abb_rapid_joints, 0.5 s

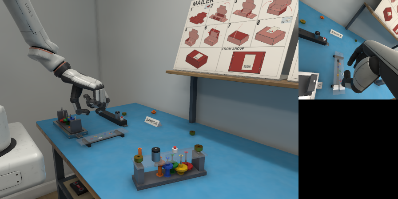R joints -46 3 142 -79 51 108, 429 178 108, 5 -8 -100, 91 -41 7, 8, tips 24 46 155, 25 88 157, 8 62 105, -14 58 92, -31 56 84. Torso joints 528. Base. Camera 93 -605 361, 61 76 -23, 78 -62 -1
MoveAbsJ [-45.7,2.5,141.9,-79.3,51.3,108.4], vmax, fine, tool0;
g_MoveTo 7.7;
Set_thumb [24.2,45.8,154.7];
Set_index [25.2,87.8,156.8];
Set_middle [8.5,61.8,104.7];
Set_ring [-13.9,58.2,92.2];
Set_little [-30.6,55.7,83.6];
Set_torso [528.3];
Set_base [0.0,0.0,0.0];

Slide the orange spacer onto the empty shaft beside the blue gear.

MoveAbsJ [-28.8,4.1,143.9,-84.2,48.5,108.8], vmax, fine, tool0;
g_MoveTo 7.4;
Set_thumb [23.6,45.9,154.0];
Set_index [25.3,87.3,156.4];
Set_middle [8.3,62.1,105.0];
Set_ring [-13.9,57.1,93.7];
Set_little [-30.5,55.8,84.4];
Set_base [0.0,-0.1,0.0];
